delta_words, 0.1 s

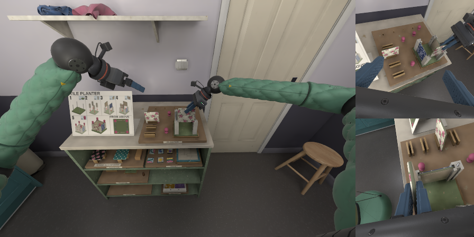R 52 403 601, -68 74 0, -1 0 100, 8. L -194 213 500, 42 66 62, 84 -2 -54, 110. Base. Camera 624, 0 61 79, 100 0 0

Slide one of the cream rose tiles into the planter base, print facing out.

R down 4 near 1 close 7 L right 0 B500500500
